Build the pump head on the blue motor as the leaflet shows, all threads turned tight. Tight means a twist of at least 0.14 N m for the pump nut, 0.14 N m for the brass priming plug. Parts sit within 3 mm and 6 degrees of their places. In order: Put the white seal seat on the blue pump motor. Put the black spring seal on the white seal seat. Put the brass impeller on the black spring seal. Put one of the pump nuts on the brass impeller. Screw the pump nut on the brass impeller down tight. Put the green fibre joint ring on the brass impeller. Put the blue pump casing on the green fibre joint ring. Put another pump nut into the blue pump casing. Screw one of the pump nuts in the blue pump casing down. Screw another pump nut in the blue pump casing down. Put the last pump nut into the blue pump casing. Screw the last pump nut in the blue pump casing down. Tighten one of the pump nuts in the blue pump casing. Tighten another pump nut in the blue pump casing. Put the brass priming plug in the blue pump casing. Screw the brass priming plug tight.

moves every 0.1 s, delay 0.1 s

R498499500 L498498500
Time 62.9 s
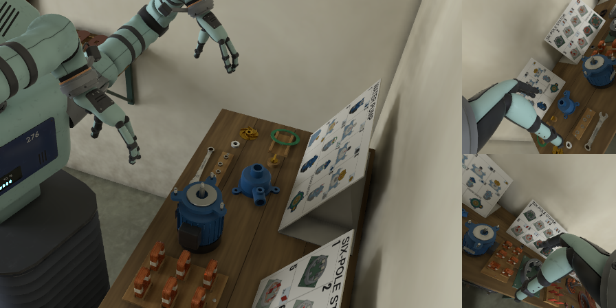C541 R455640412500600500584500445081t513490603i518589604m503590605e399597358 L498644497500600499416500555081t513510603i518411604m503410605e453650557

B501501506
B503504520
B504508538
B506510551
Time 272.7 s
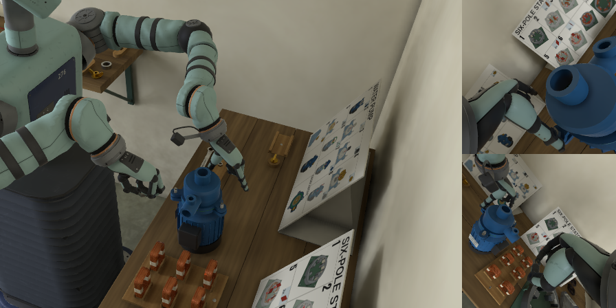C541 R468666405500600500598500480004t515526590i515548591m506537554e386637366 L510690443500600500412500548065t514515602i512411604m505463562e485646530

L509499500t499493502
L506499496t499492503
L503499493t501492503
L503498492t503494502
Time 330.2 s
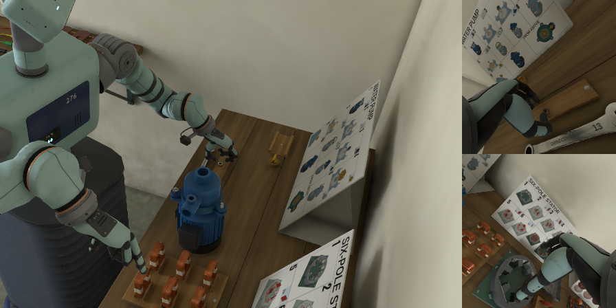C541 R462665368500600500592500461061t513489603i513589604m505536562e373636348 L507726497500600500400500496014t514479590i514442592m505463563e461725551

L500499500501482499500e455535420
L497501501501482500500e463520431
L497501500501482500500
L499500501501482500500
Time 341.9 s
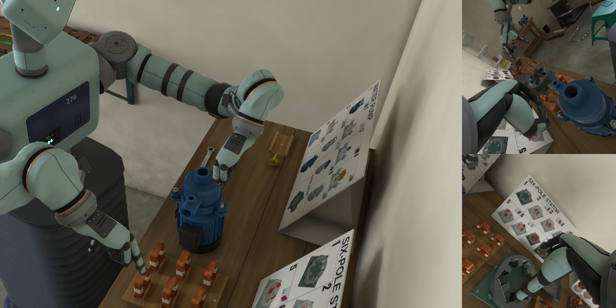C541 R462666367500600500592500461061t513489603i513589604m505536562e373635348 L507676423499600501553500585003t515473590i515451591m505462554e503677497

L500518501
L499508501
L499503501
hold
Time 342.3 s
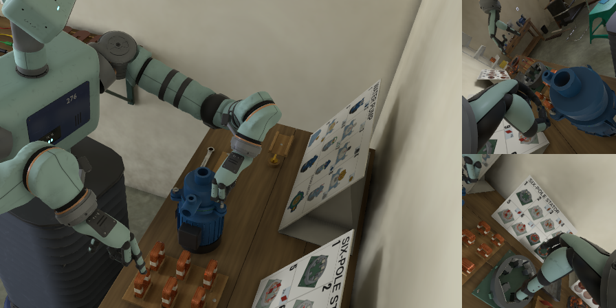C541 R462665368500600500592500461061t513489603i513589604m505536562e373635348 L507684423500600500552500585004t515473590i515451591m505462554e502681497

hold
Lt501497500i501505498
hold
hold
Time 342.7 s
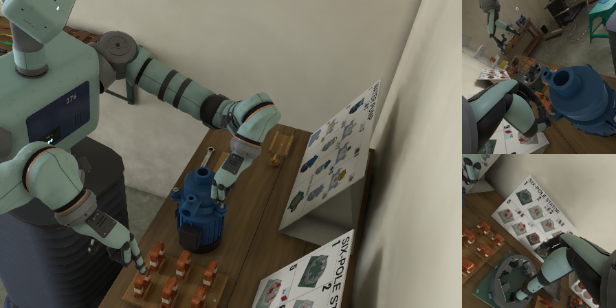C541 R462665368500600500592500461061t513489603i513589604m505536562e373635348 L507684423500600500552500585004t515473591i515452591m505462554e502681497

hold
Lt500495498
hold
hold
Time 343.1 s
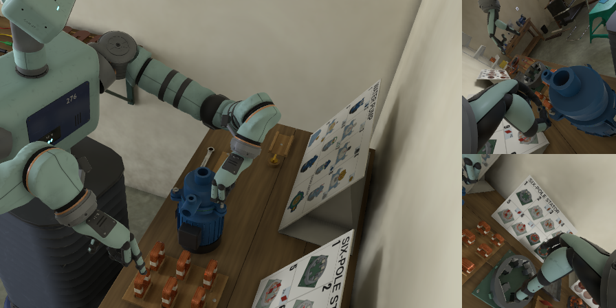C541 R462665368500600500592500461061t513489603i513589604m505536562e373635348 L507684423500600500552500585004t515474591i516452592m505462554e502681497

L497503501
L494507500
L494508499
L495508499
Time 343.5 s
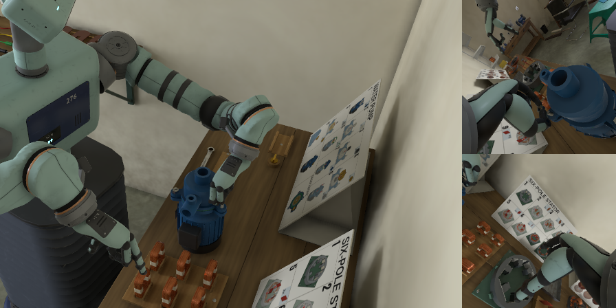C541 R462665368500600500592500461061t513489603i513589604m505536562e373635348 L506687422500600500552500585004t515474591i516452592m505462554e501684497

L497507500
L499504501
hold
hold
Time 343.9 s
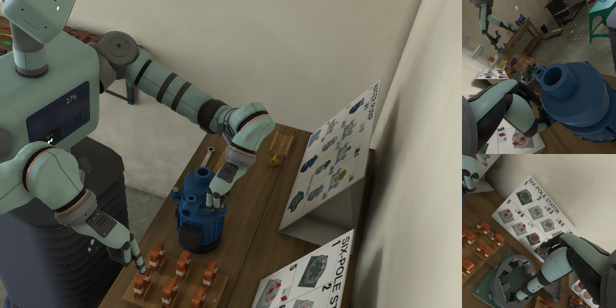C541 R462665368500600500592500461061t513489603i513589604m505536562e373635348 L505690422500600500552500585004t515474591i516452592m505462554e500685497

hold
L500500501e497504496
L500502501
L499504501
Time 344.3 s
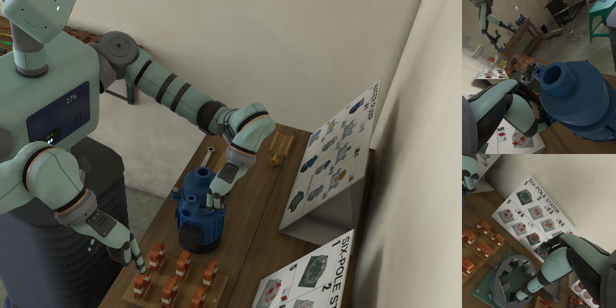C541 R462665368500600500592500461061t513489603i513589604m505536562e373636348 L505690422500600500552500585004t515473590i515452592m505462554e499686497

L500499501
hold
hold
hold
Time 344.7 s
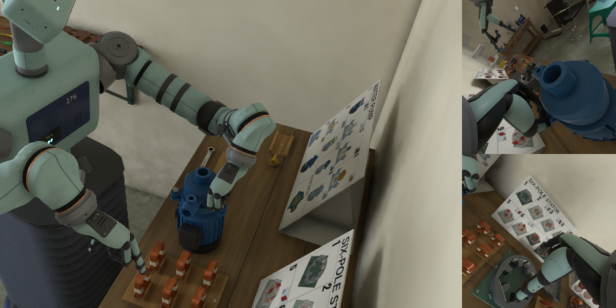C541 R462666367500600500592500461061t513489603i513589604m505536562e373636348 L505690422500600500552500585004t515473590i515452592m505462554e500686497

hold
hold
L499498501
L499492501
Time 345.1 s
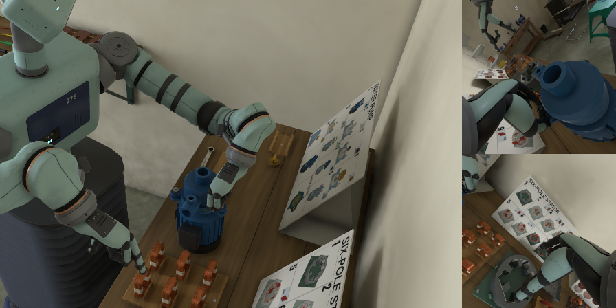C541 R462665368500600500592500461061t513489603i513589604m505536562e373636348 L505690422500600500552500585004t515473590i515452592m505462554e500686497

L499487501
L499487501499501500500
L500489502
L500492502
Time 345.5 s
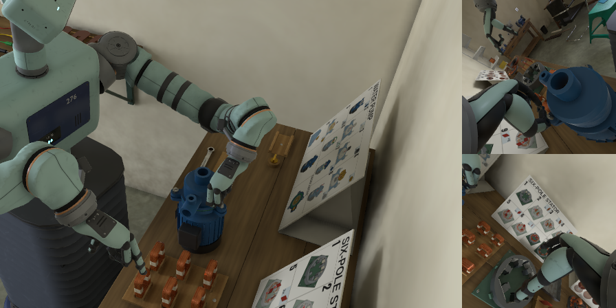C541 R462665368500600500592500461061t513489603i513589604m505536562e373636348 L505685421500600499553500585004t515473591i515452592m505462554e501683496

hold
hold
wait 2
L500500502500500501500
L502503503
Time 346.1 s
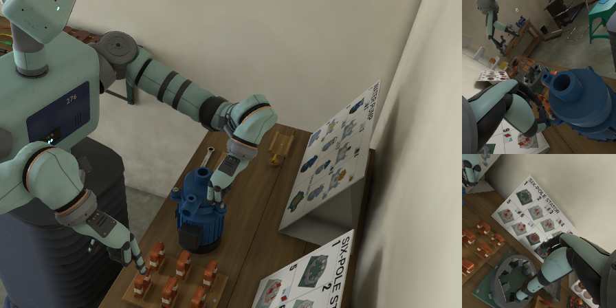C541 R462665368500600500592500461061t513489603i513589604m505536562e373636348 L505685421500600499553501585004t515473591i515452592m505462554e501682496

L503508503500500501500
L503511503
L501508502499500501500
L500504502
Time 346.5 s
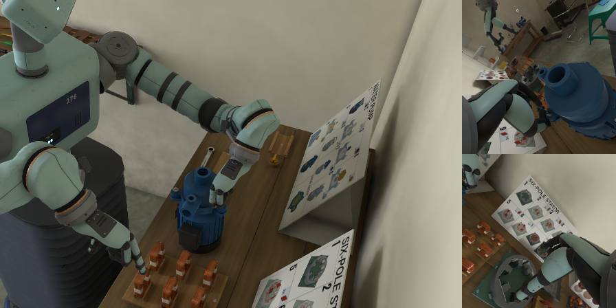C541 R462665368500600500592500461061t513489603i513589604m505536562e373636348 L507689422498600499553501585004t515473591i515452592m505462554e500685497

hold
hold
hold
L499500501
L499501501
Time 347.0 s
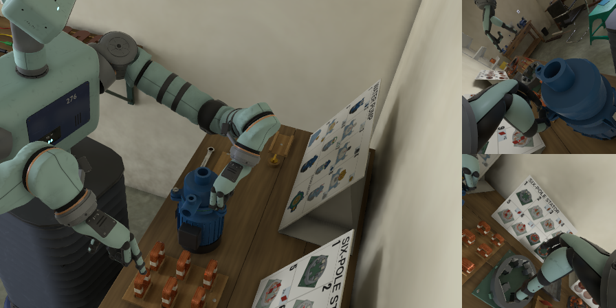C541 R462665368500600500592500461061t513489603i513589604m505536562e373636348 L507690422498600499553502585004t515473591i515452592m505462554e500686498

L500502501
L500503501
L499504501
L500499501
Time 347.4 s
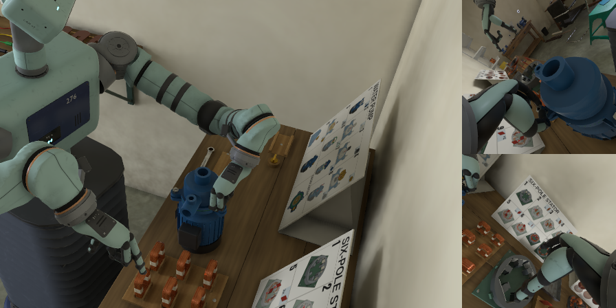C541 R462665368500600500592500461061t513489603i513589604m505536562e373636348 L507691422498600499553502585003t515473590i516452591m505462554e500687498

hold
hold
hold
L499499502
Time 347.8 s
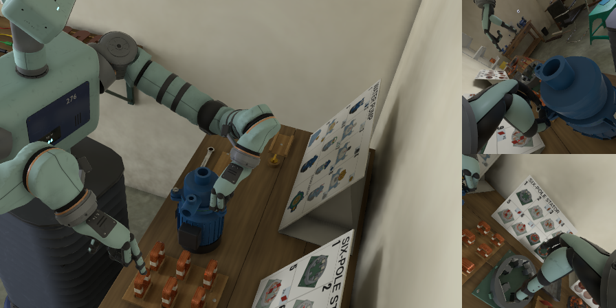C541 R462666368500600500592500461061t513489603i513589604m505536562e373636348 L507690422498600499553502585003t515473590i516452591m505462554e500686497

hold
hold
L499494501
L497487502501500499500
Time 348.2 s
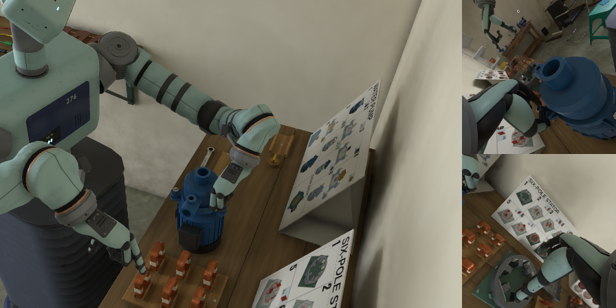C541 R462665368500600500592500461061t513489603i513589604m505536562e373636348 L507690422498600499553502585004t515473590i516452591m505462554e500686497

L497485502501499498500
L497487501
L498491501500500499500
L499495501
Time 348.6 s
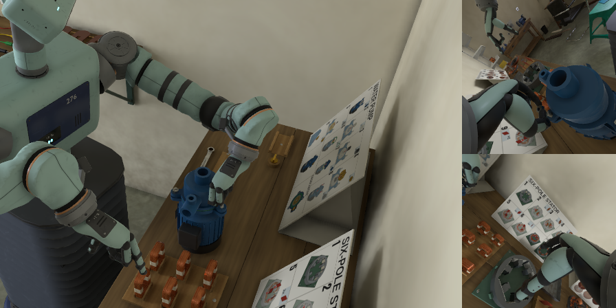C541 R462665368500600500592500461061t513489603i513589604m505536562e373636348 L506685422500600500552500585004t515473591i516452591m505462554e501682497

hold
hold
L499498502
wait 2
L500500501
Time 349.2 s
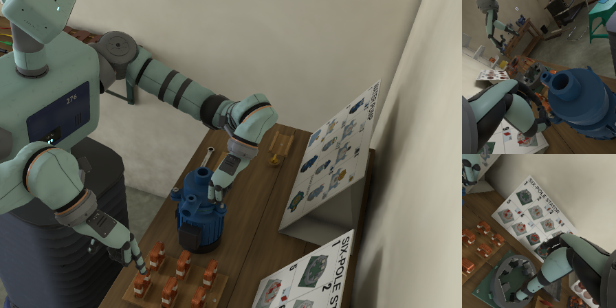C541 R462665368500600500592500461061t513489603i513589604m505536562e373636348 L506684422500600500553500585004t515473591i516452591m505462554e502681497

L501507501
L502512502499500500500
L502510502
L500505501
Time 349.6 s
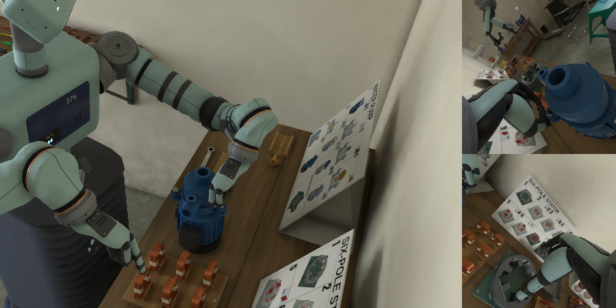C541 R462665368500600500592500461061t513489603i513589604m505536562e373636348 L506688422500600499553500585004t515473591i516452591m505462554e501685498

L499501501
hold
hold
L499500502
L499502502
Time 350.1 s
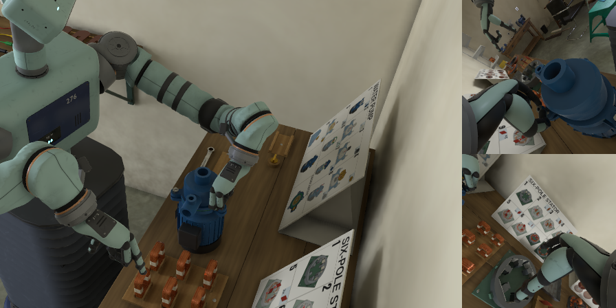C541 R462665368500600500592500461061t513489603i513589604m505536562e373636348 L506690422500600499553500585004t515473591i516452591m505462554e500685498

L499504501
L499504501
L500503501
L500502501
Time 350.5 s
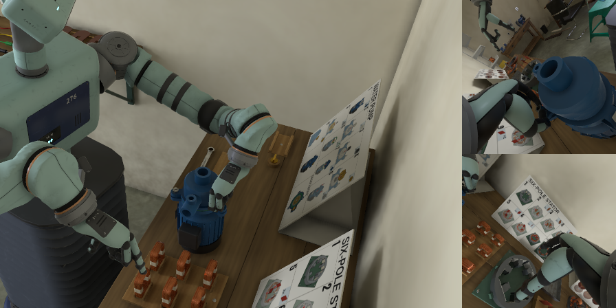C541 R462665368500600500592500461061t513489603i513589604m505536562e373636348 L506691422500600499553501585003t515473590i516452591m505462554e500686498

L500498501
hold
hold
hold
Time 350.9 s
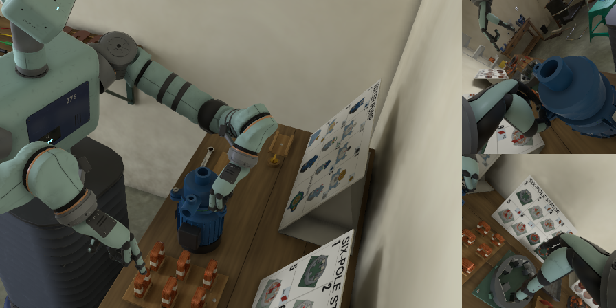C541 R462666368500600500592500461061t513489603i513589604m505536562e373636348 L506691422500600499553500585003t515473590i516452591m505462554e500686498

hold
hold
L499496501
L499493502
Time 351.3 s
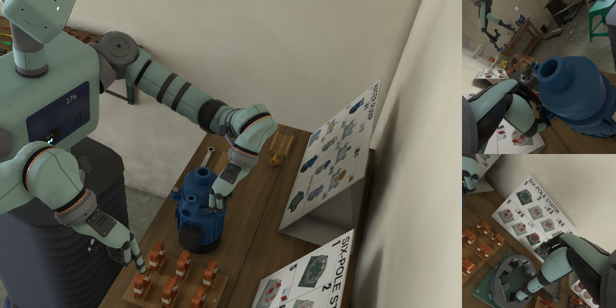C541 R462665368500600500592500461061t513489603i513589604m505536562e373636348 L506691422500600499553500585003t515473590i516452591m505462554e500686498

L500491503
L500490503
L500492503
hold
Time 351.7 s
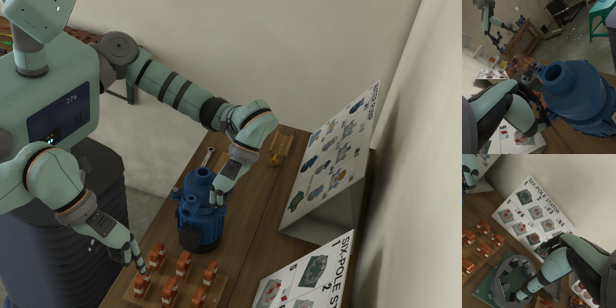C541 R462665368500600500592500461061t513489603i513589604m505536562e373636348 L507688423500600499553500585004t515473591i516452591m505462554e501683499

L499498502
hold
L500498501
hold
hold
